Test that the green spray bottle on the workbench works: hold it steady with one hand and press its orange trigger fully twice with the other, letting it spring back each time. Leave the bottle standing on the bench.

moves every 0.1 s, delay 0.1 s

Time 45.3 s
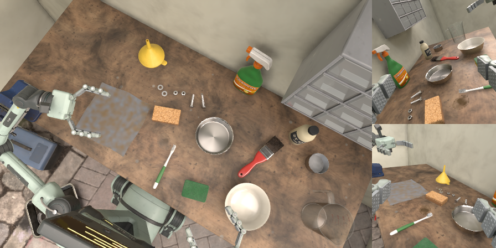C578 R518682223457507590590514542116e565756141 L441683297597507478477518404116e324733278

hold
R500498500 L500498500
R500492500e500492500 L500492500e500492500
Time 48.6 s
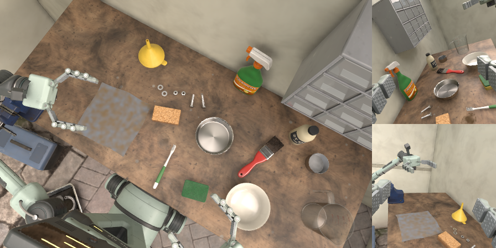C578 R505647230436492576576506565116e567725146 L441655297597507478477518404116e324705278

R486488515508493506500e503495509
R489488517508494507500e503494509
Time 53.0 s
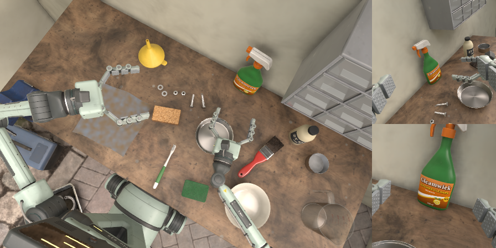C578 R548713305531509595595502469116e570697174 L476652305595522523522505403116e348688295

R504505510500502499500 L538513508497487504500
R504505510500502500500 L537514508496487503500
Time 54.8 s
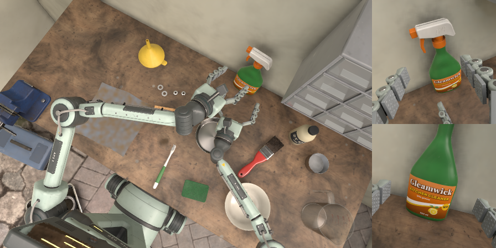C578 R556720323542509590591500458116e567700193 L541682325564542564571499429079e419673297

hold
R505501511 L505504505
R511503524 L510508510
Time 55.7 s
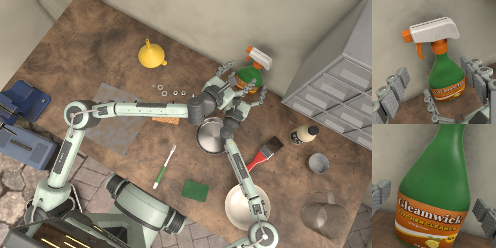C578 R566723344542509591591500458116e561701207 L550688334564542564571499429079e427678296

R503501507 L503501502
R501501502
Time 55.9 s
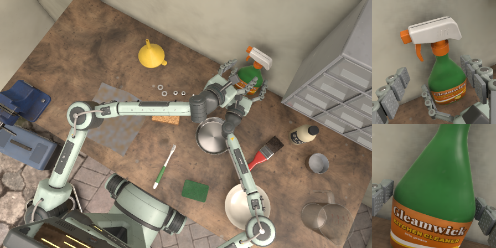C578 R567723347542509591591500458106e560702210 L551689335564542564571499429079e428679296

hold
L500500501
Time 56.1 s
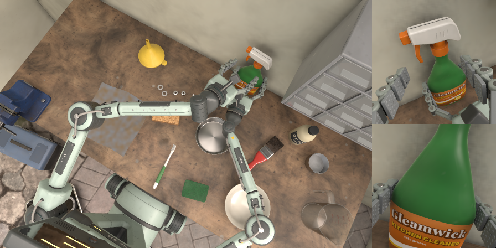C578 R567723348542509590591500458100e560702211 L552689335564542564571499429079e429679296

hold
hold
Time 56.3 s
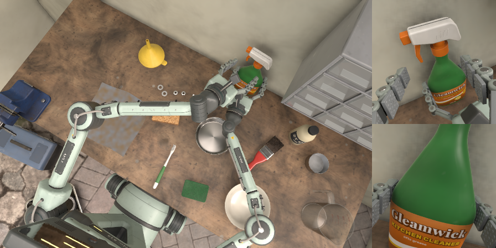C578 R567723348542509590591500458100e560702211 L551689335564542564571499429079e429679296

hold
L509506508
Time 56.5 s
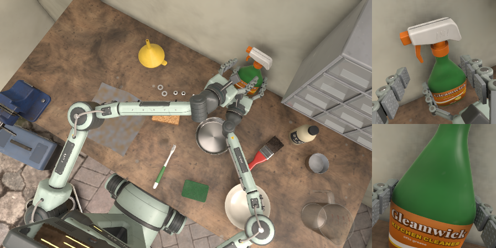C578 R567723348542509590591500458100e560702211 L552689335564542564571499429079e429679296

L518512517500499500500
L520515519500498501500
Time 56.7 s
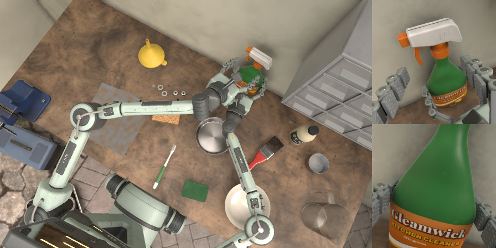C578 R567723348542509590591500458100e560702211 L554691338564542564571499430079e430680295

L518512517500498500460
L515509513
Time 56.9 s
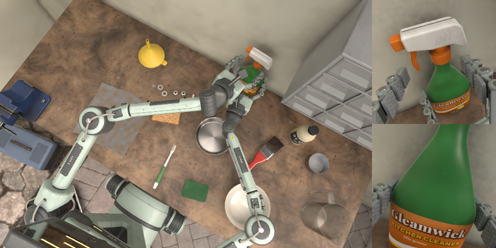C578 R567723348542509590591500458100e560702211 L559694342563543565572500431079e436683293

L511507509501500500500
L506503504
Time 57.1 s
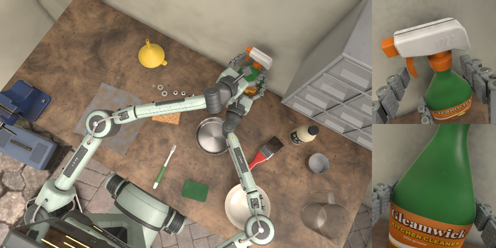C578 R567723348542509590591500458100e560702211 L562696345563543565572499431075e440685290

hold
L502501498
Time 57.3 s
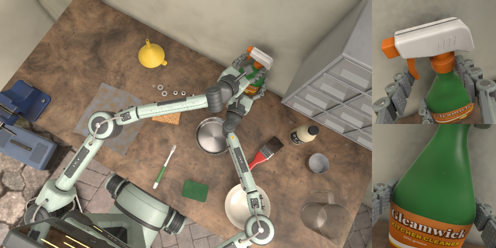C578 R568723348542509590591500458100e560702211 L562696345562542566572500431059e442685290

hold
hold
